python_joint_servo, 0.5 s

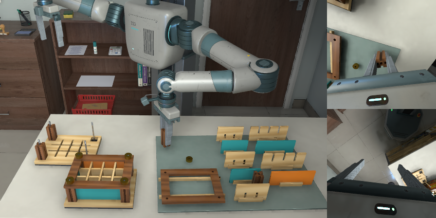R joints 118 54 -88 122 -63 102 -110, 453 -270 310, 0 0 -100, 0 100 0, 128. L joints 79 76 -87 132 -97 86 32, 422 388 43, 0 0 -100, -40 -92 0, 27. Torso joints 599. Base. Camera 1204 1005 801, -66 -53 -52, -63 77 1
right.servo_j([2.065, 0.948, -1.540, 2.122, -1.092, 1.779, -1.912])
right.gripper.move(0.128)
left.servo_j([1.377, 1.324, -1.514, 2.296, -1.694, 1.504, 0.563])
left.gripper.move(0.027)
torso.move(0.599)
base.move(0.000, 0.000, 0.000)

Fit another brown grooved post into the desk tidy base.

right.servo_j([2.067, 0.947, -1.540, 2.118, -1.090, 1.781, -1.913])
left.servo_j([1.610, 1.222, -1.435, 2.225, -1.456, 1.695, 0.582])
left.gripper.move(0.000)
torso.move(0.597)
